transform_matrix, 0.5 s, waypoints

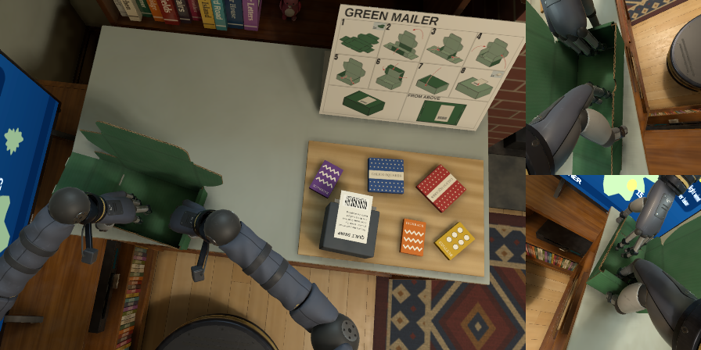R 522 62 191, -1 -5 -100, 22 97 -5, 4, tips 16 42 122, 21 61 125, 4 62 125, -12 63 121, -27 62 109. L 513 248 202, -15 40 -90, -37 83 43, 78, tips 21 -21 124, 21 -104 125, 3 -124 117, -12 -107 122, -28 -103 103. Base. Camera 431 -125 1214, 24 3 -97, 12 -99 0
right matrix: -0.975 0.223 -0.008 0.522 0.223 0.974 -0.048 0.062 -0.003 -0.048 -0.999 0.191; gripper: 0.004; thumb: 0.016 0.042 0.122; index: 0.021 0.061 0.125; middle: 0.004 0.062 0.125; ring: -0.012 0.063 0.121; little: -0.027 0.062 0.109
left matrix: -0.917 -0.369 -0.155 0.513 -0.399 0.825 0.400 0.248 -0.020 0.428 -0.903 0.202; gripper: 0.078; thumb: 0.021 -0.021 0.124; index: 0.021 -0.104 0.125; middle: 0.003 -0.124 0.117; ring: -0.012 -0.107 0.122; little: -0.028 -0.103 0.103
base: 0.000 0.000 0.000

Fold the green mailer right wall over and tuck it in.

right matrix: -0.974 0.224 -0.041 0.522 0.227 0.951 -0.211 0.061 -0.008 -0.214 -0.977 0.183; gripper: 0.000; thumb: 0.018 0.067 0.108; index: 0.020 0.043 0.118; middle: 0.005 0.051 0.121; ring: -0.012 0.061 0.120; little: -0.027 0.060 0.109
left matrix: -0.919 -0.335 -0.207 0.508 -0.394 0.795 0.460 0.253 0.010 0.505 -0.863 0.185; gripper: 0.076; thumb: 0.019 -0.023 0.124; middle: 0.005 -0.122 0.120
